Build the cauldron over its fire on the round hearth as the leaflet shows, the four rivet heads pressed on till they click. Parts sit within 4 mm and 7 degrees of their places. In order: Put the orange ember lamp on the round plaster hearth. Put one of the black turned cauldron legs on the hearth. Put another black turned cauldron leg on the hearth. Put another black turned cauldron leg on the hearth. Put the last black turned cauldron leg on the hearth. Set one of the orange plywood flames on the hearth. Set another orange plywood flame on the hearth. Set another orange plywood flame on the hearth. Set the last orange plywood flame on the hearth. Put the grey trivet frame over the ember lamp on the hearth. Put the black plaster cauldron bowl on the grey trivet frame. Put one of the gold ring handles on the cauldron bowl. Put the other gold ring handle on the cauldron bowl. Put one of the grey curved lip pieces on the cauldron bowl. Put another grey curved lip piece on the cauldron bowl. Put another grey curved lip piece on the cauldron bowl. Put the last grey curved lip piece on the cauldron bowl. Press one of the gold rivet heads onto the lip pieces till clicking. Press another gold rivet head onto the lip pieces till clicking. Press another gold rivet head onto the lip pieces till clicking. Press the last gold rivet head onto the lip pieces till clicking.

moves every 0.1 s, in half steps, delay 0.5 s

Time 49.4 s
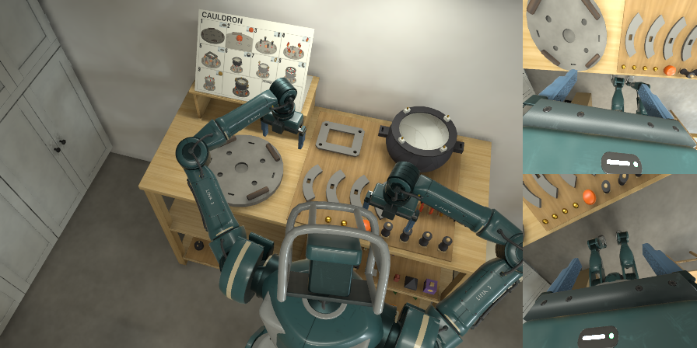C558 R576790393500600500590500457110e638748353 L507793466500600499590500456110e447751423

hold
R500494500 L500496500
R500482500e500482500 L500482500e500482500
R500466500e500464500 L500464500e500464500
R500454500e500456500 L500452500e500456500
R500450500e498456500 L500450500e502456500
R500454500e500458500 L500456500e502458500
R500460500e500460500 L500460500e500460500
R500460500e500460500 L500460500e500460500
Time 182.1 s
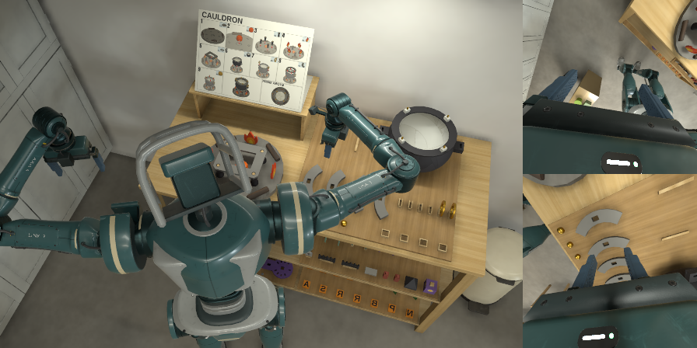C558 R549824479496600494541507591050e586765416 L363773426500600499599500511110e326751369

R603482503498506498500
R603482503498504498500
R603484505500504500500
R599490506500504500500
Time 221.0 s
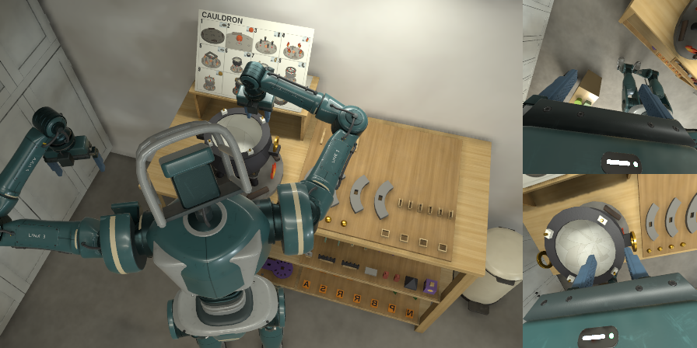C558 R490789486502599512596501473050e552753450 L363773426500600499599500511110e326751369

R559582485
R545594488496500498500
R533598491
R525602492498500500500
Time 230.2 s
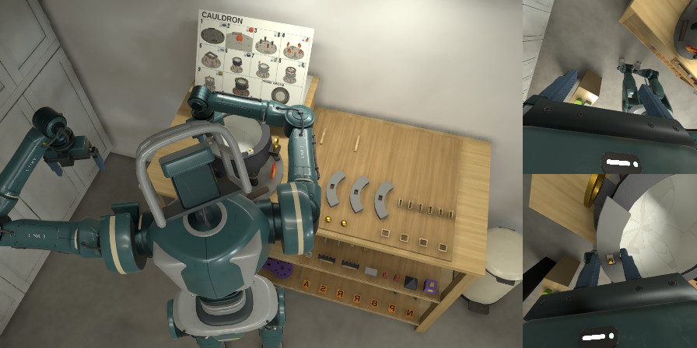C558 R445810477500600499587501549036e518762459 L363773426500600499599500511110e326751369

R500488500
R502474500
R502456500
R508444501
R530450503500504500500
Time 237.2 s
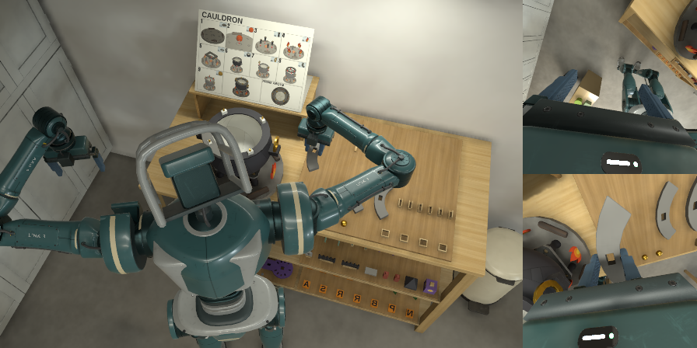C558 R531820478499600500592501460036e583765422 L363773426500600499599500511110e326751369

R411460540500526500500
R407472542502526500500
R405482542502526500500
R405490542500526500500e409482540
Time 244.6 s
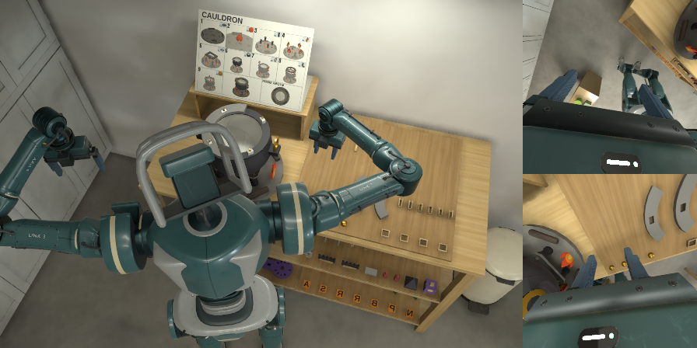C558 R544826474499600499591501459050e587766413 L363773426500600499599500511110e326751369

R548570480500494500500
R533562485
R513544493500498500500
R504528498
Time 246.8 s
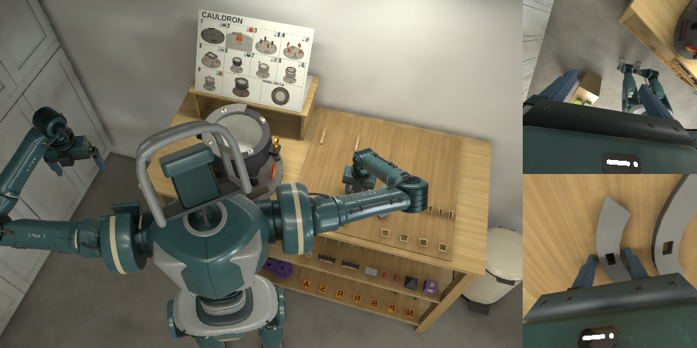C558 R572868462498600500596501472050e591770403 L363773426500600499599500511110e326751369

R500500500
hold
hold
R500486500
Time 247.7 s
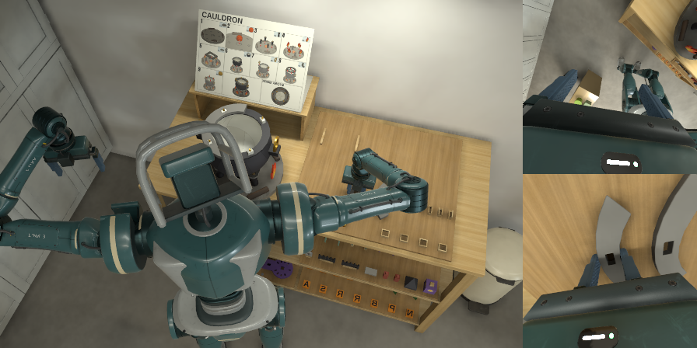C558 R571867462499600500596501472036e591770403 L363773426500600499599500511110e326751369

R438414525498464500500
R434418526500458502500e493494531
R434418524500454502500
R433418520500452500500
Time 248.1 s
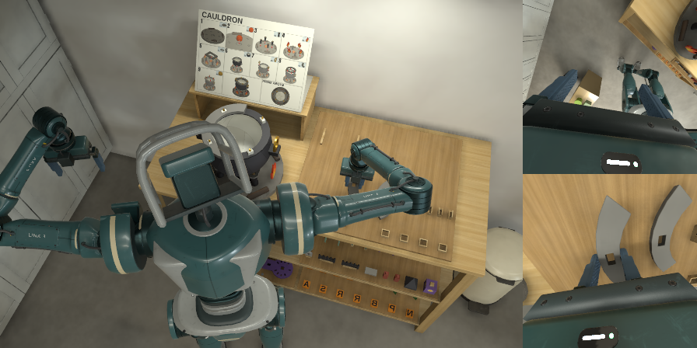C558 R567854464499600500598501478036e592767401 L363773426500600499599500511110e326751369

R435424516498450500500
R437426515500450500500
R441432513500450502500
R443438511500450502500
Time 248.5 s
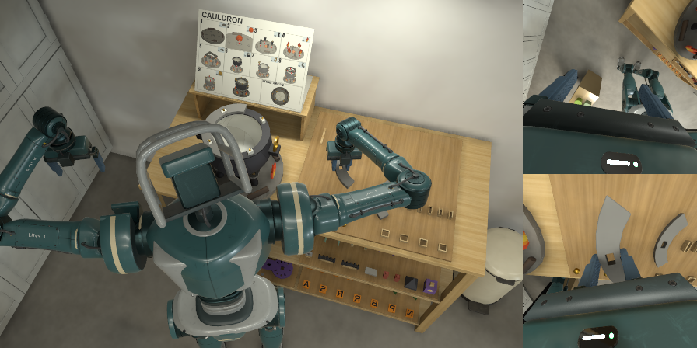C558 R554835470498600500600502508036e591765405 L363773426500600499599500511110e326751369

R442442507500448500500
R442448505500448500500
R442454505500450500500e474486542
R444458503500450500500e473482540
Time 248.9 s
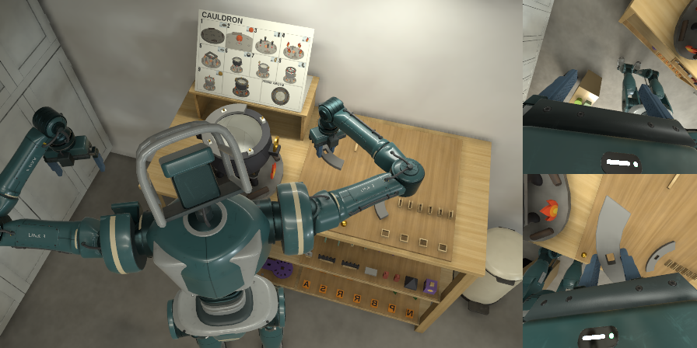C558 R540818473499600499589501545036e587765414 L363773426500600499599500511110e326751369

R444464501500450502500
R444470499500450502500
R444472497500450500500
R441476495500450500500
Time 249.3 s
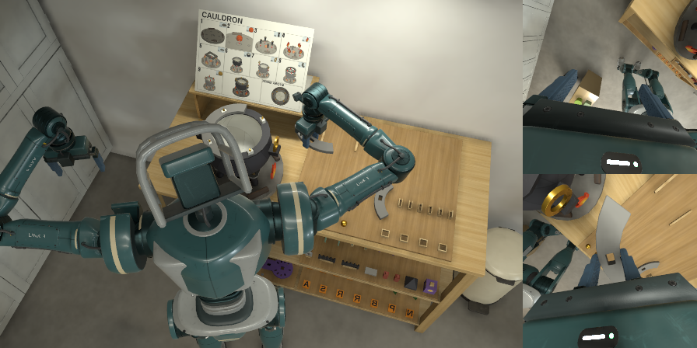C558 R527805475499600499565502576036e582764423 L363773426500600499599500511110e326751369

R437482493500450500500
R435488492500450500500
R433494488500450500500e459486534
R428500484500450502500e460476530
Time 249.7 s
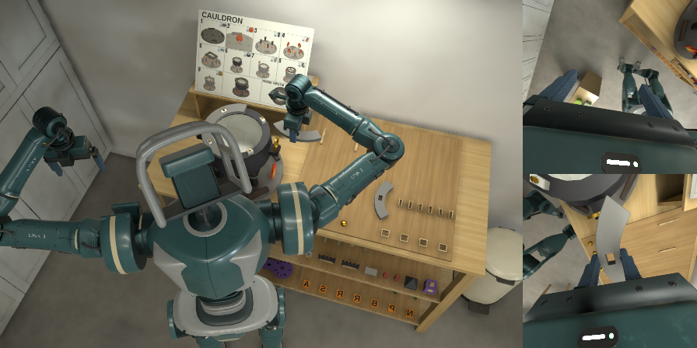C558 R515798475499600499530502595036e576761432 L363773426500600499599500511110e326751369

R420504481500450502500e449484535
R420510477500454500500e445494535
R434524480502466500500e456506526
R452532484502478502500
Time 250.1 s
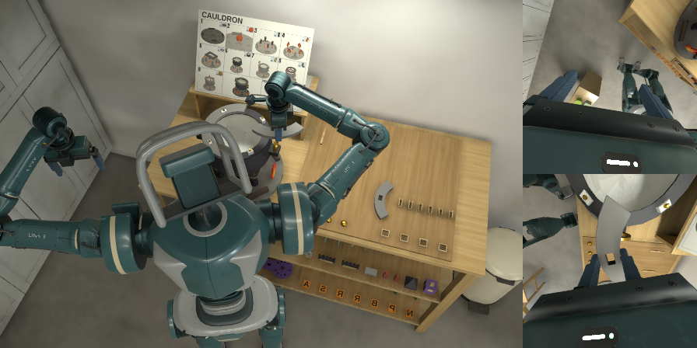C558 R501794473500600498492502600036e567759441 L363773426500600499599500511110e326751369

R477530490
R494524497500498500500
R500514500
hold
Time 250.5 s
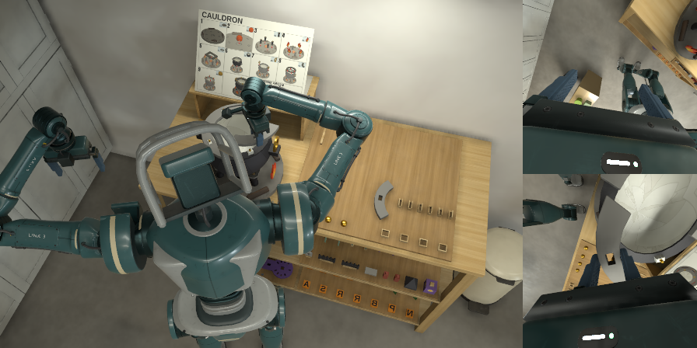C558 R484796469500600498457501590036e556756448 L363773426500600499599500511110e326751369

hold
hold
hold
R502502500
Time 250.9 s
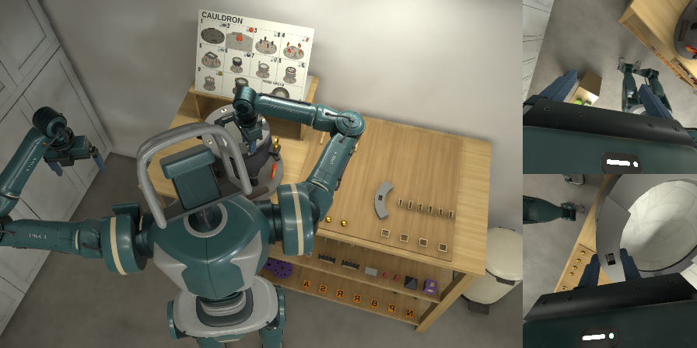C558 R479802467500600499451501587036e552759451 L363773426500600499599500511110e326752370

R504504500
R504508498
R502510498
R500510500
R500512500
R500512500
R500510500
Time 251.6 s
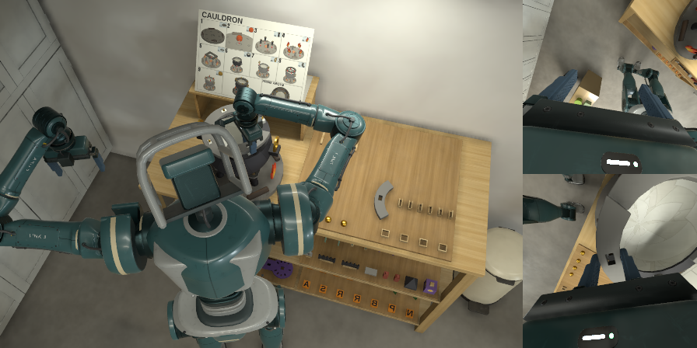C558 R480803467500600499451501587036e552759451 L363773426500600499599500511110e326752370

R500510500
R500510500
R500510500
R500512500
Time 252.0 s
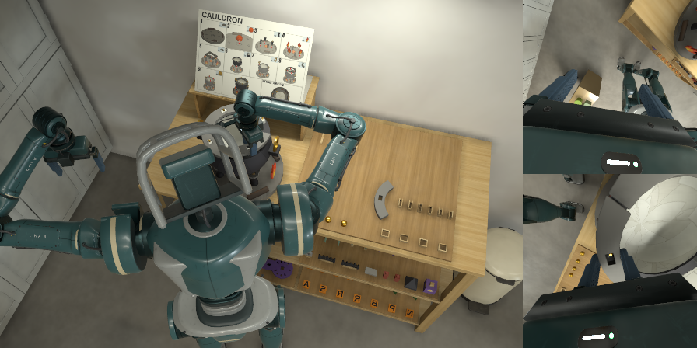C558 R480805467500600499451501587036e553761450 L363773426500600499599500511110e326752370

R500512500
R500510500
R500508500
hold
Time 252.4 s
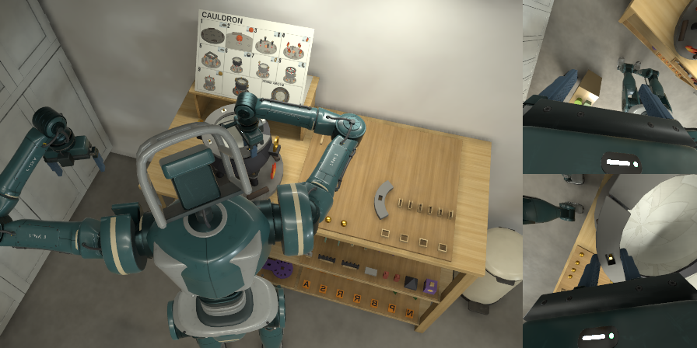C558 R480808467500600499451501587036e553762450 L363773426500600499599500511110e326752370

hold
R502502500500500500514
hold
R500502500
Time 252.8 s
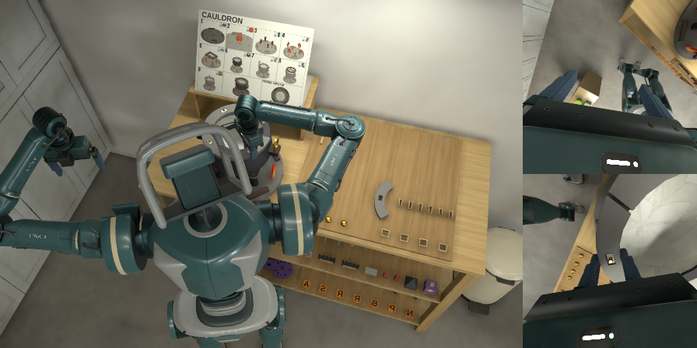C558 R480810467500600499451501587036e553763450 L363773426500600499599500511110e326752370

hold
hold
hold
R500486500
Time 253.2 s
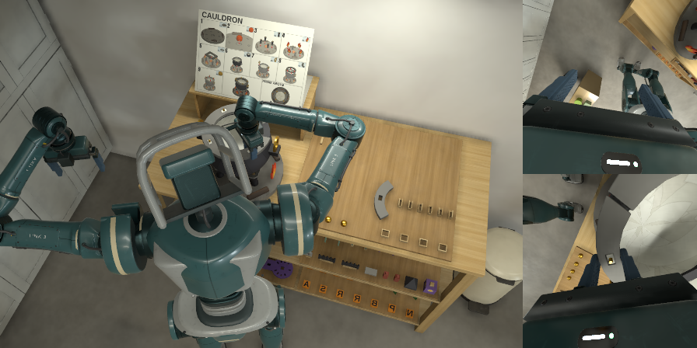C558 R480811467500600500451500587039e553763450 L363773426500600499599500511110e326752370

R500470500
R502452502
R508444503
R533454513500496498500e521470488
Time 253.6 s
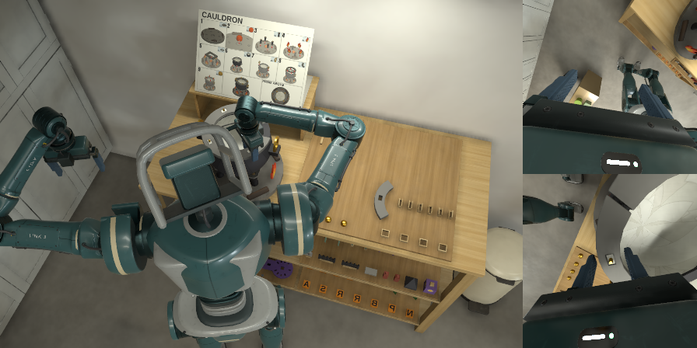C558 R480811467500600499451500587050e553763450 L363773426500600499599500511110e326752370

R560470523500494498500e542482476
R587486529500490498500e557500465
R601500529502484496500e564508456
R607512527504482496500e564508450
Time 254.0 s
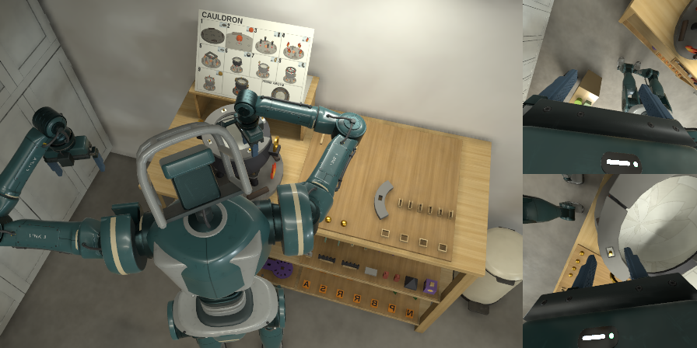C558 R480803467500600500451500587050e553761450 L363773426500600499599500511110e326752370

R606520521504480496500e563506444
R606532515504478496500
R601538511506478495500
R599546506506478495500
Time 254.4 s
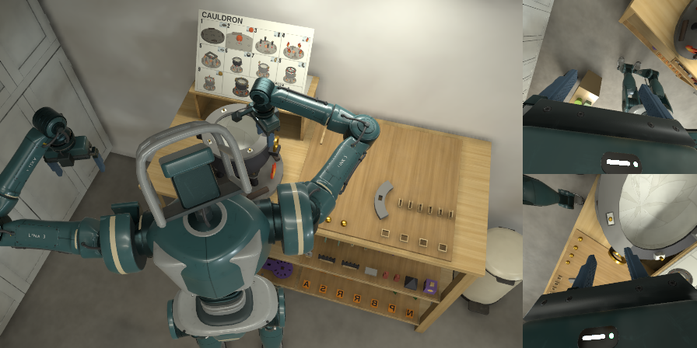C558 R495797472501600500445501584050e561757445 L363774426500600499599500511110e326751369

R598550502504476496500
R596554496504476496500
R594558492506478495500
R589560486506478495500
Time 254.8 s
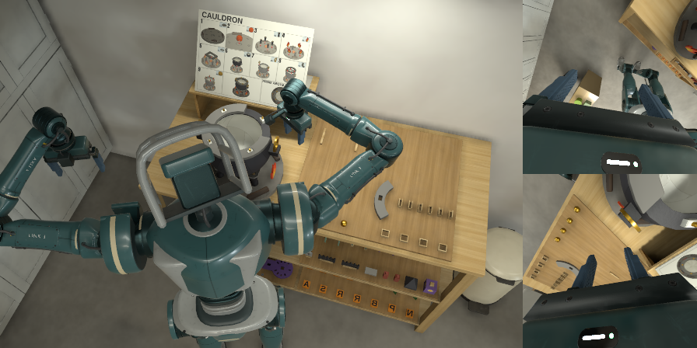C558 R519803476504600503433500574050e575759433 L363773426500600499599500511110e326752369

R589560482506478495500
R588560478506478495500
R588560474506480497500
R588560470504482498500
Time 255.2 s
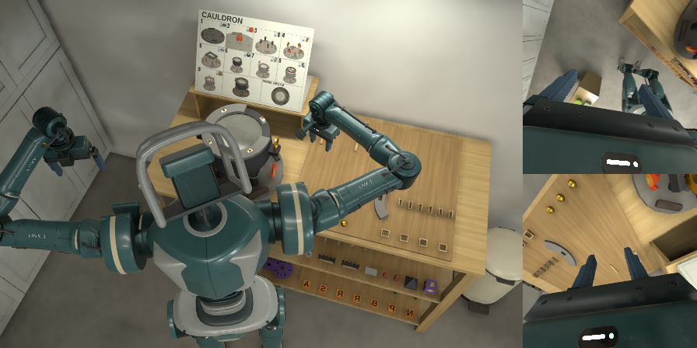C558 R540814476506600507421500561050e585763418 L363773426500600499599500511110e326751369

R585562467504482498500
R583560463504484500500
R583560459504484500500
R575562459504486498500
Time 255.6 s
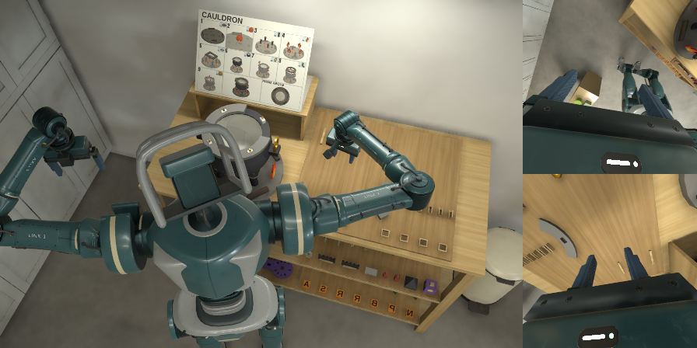C558 R559828472507599513412500547050e592763402 L363773426500600499599500511110e326751369

R569564460504490498500
R553562467502494500500
R536556475502496500500
R517542488
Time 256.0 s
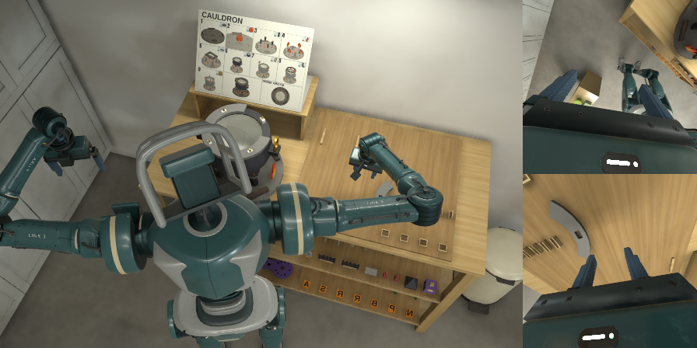C558 R578842464505599516406499535050e594760389 L363773426500600499599500511110e326751369

R504528496
R500514500
hold
hold
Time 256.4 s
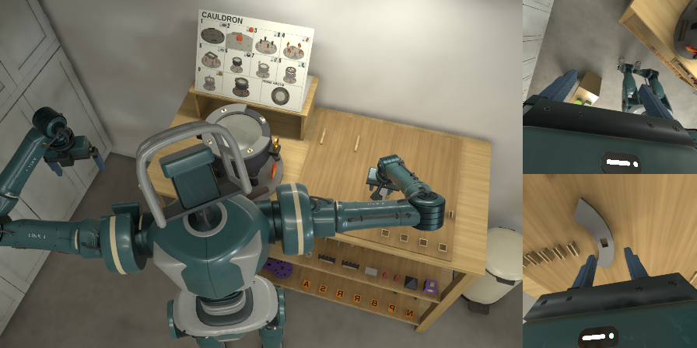C558 R592856457505598519404499528050e594758385 L363773426500600499599500511110e326751369

hold
hold
R496506502
R496514504500498498500
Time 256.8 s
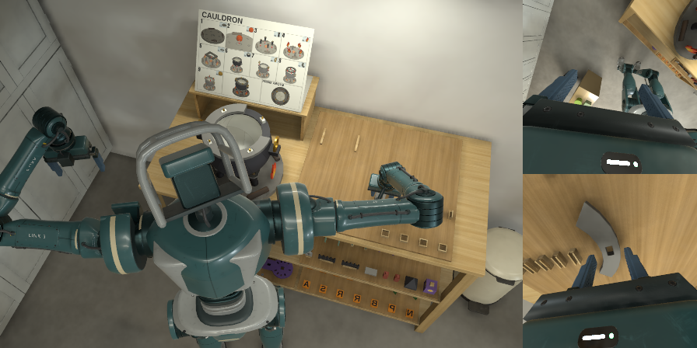C558 R593861456505598519404499528050e594760387 L363773426500600499599500511110e326751369

R498522502
R500524502
R500520500
R498516500
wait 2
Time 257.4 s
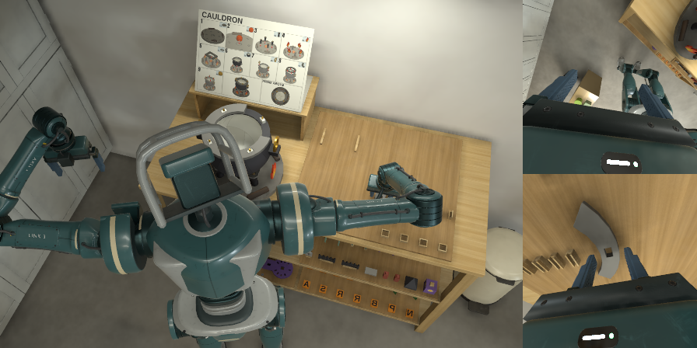C558 R593863456505598519404500527050e594760388 L363773426500600499599500511110e326751369

R502500500
R502500500500500500460
R500500500500500500460
R500500500500500500460
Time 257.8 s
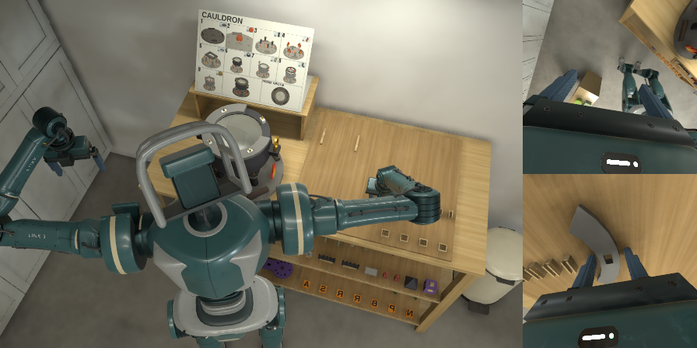C558 R592867456505598519404500527050e594762391 L363773426500600499599500511110e326751369

R500500500500500500461
hold
hold
hold
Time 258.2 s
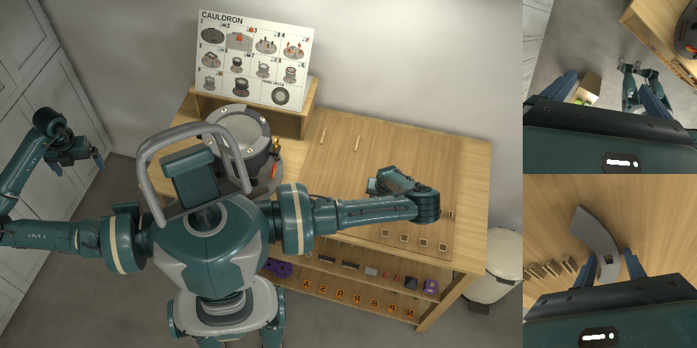C558 R593867456505598519404500527043e594762391 L363773426500600499599500511110e326751369

hold
R500486500
R498470500500502500500
R485448507500506500500
R467428515500512500500
R450420524500520500500e503496486
R436422532500530500500e502504500
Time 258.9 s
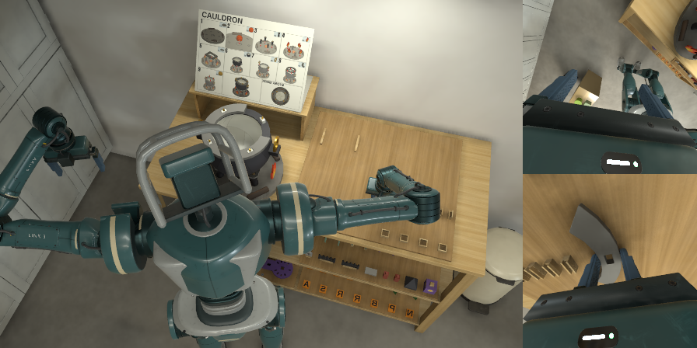C558 R593867456505598519404500527036e594762391 L363773426500600499599500511110e326751369

R429426536500538500500e498508522
R427428534500542500500e497510536
R427430534500546500500
R427430534500550502500
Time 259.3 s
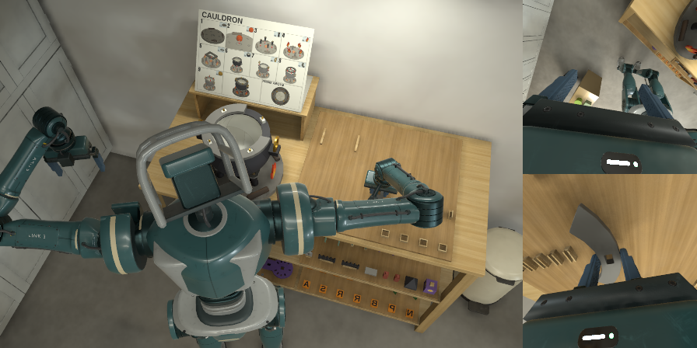C558 R589856458506598519405500532036e594759387 L363773426500600499599500511110e326751369

R429432534500552502500
R431434532500552500500
R432438530500550500500e476502576
R432440530500552500500e471496579
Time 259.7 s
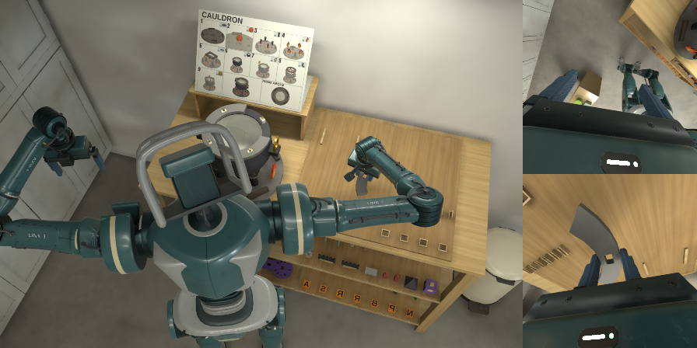C558 R574839465512598517417500556036e594761390 L363773426500600499599500511110e326751369

R436444528500552500500
R438446527500552500500
R438448527500552500500
R436452526500552500500
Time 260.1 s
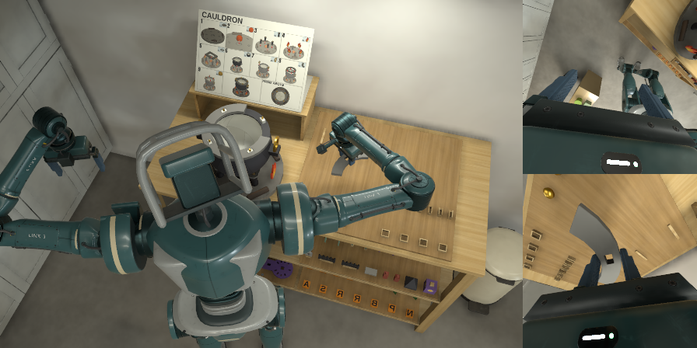C558 R559824472517598511445500583036e591763404 L363773426500600499599500511110e326751369

R436458526500550500500e451482562 Le500500502
R436462526500550500500e449468557
R434466528500552500500e448458551
R432468528500552500500e444456547
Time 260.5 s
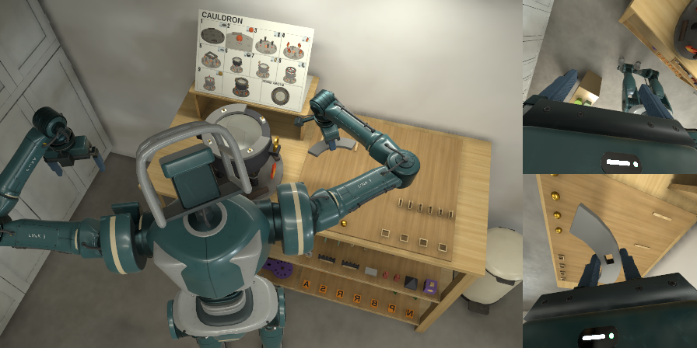C558 R545811478520598504481500598036e584763421 L363773426500600499599500511110e326752369

R430472530500552500500e438452544
R426478530502552500500e437456538
R421484533502552500500e429474540
R417492535502550502500e427490538
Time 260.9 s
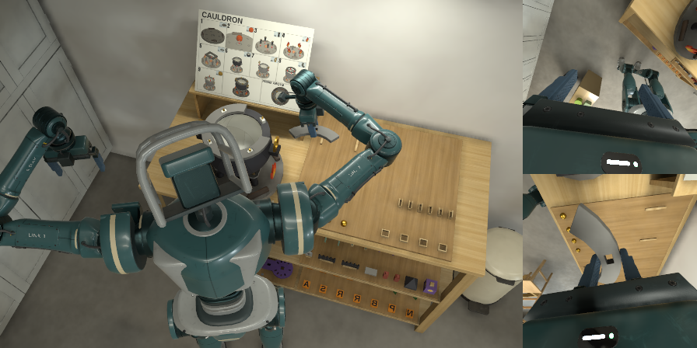C558 R531802484520598495520501598036e573758435 L363773426500600499599500511110e326751370

R413500538500546502500e419496537
R413508536500542500500
R430520528500532500500
R454530520502518500500
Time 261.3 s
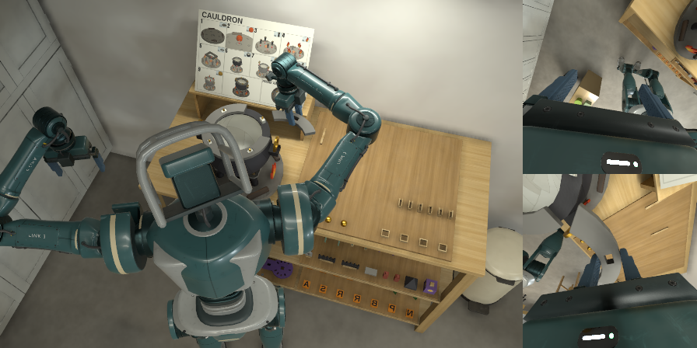C558 R515796491517598487557501582036e559748445 L363773426500600499599500511110e326752370

R479532510502508500500
R494526503
R500514500
hold
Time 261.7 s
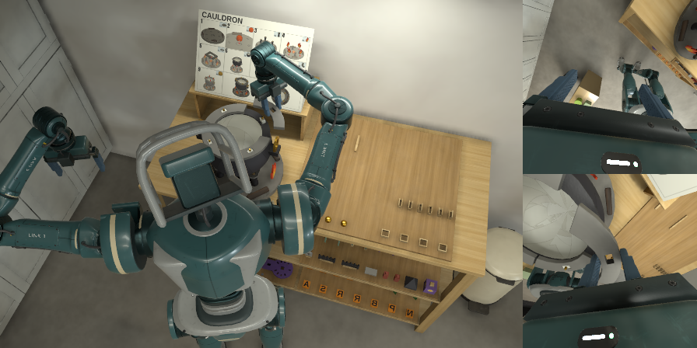C558 R496795499511598482582501557036e541747454 L363773426500600499599500511110e326752370

hold
hold
hold
R500502500
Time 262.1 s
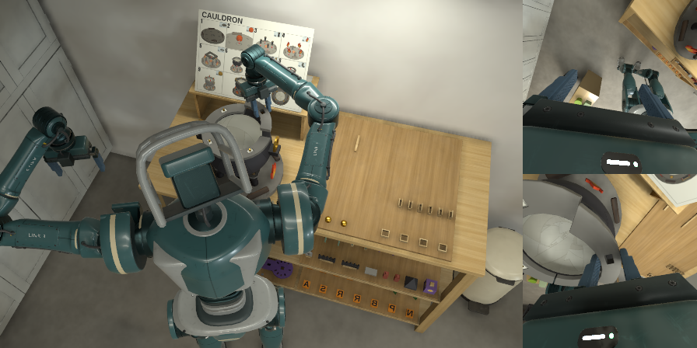C558 R489802502510598481587501549036e535750456 L363773426500600499599500511110e326752370

R500504498
R500508498498498502500
R500510498
R500510500
R500510500
R500510500
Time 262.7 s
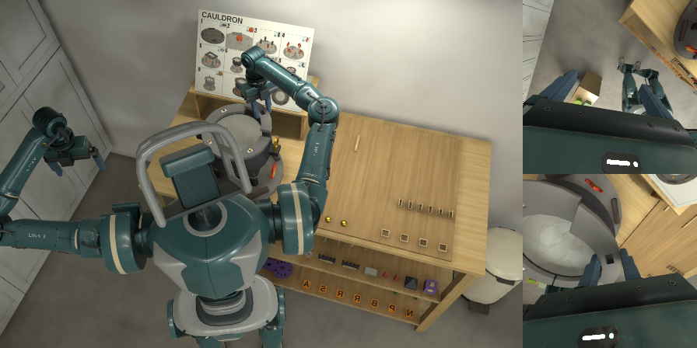C558 R490802502510598482587501549036e535751456 L363773426500600499599500511110e326752370

R500512500
R500512500
R500510500
R500510500
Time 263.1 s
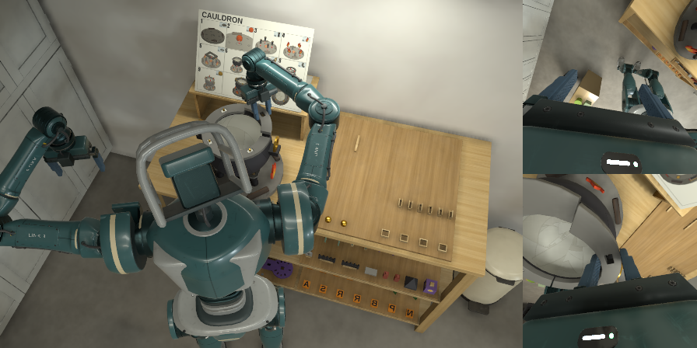C558 R489804501509598481587502550036e535752456 L363773426500600499599500511110e326752370

R500510498
R500510500
R500510500
R500508500
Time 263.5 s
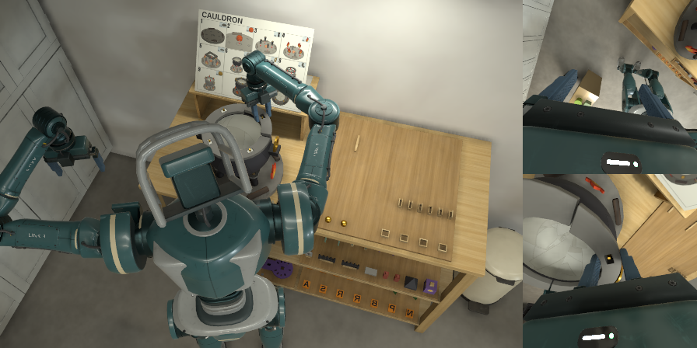C558 R489807501509598481587502550036e535753457 L363773426500600499599500511110e326752370

hold
hold
R500502500500500498514
hold
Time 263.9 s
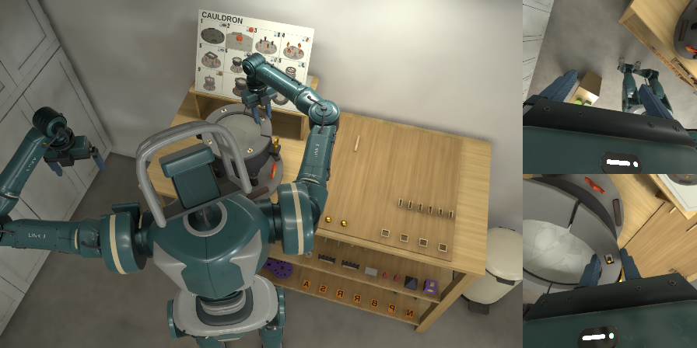C558 R489809501509598481587502550036e535754457 L363773426500600499599500511110e326752370

hold
hold
hold
hold
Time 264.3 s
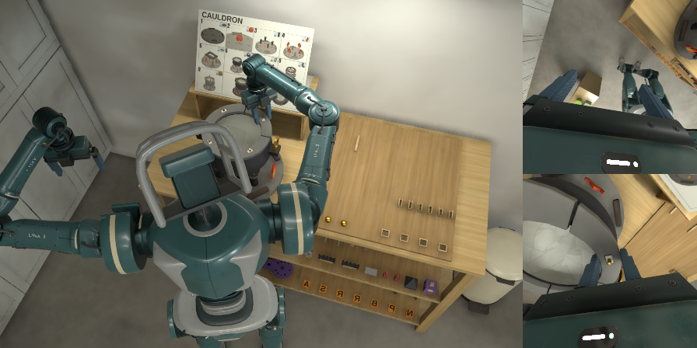C558 R489810501509598481587502550036e535755457 L363773426500600499599500511110e326752370

R500488500
R500472500
R500454500
R502446496500500502485
R512450477
R526460454502502502500
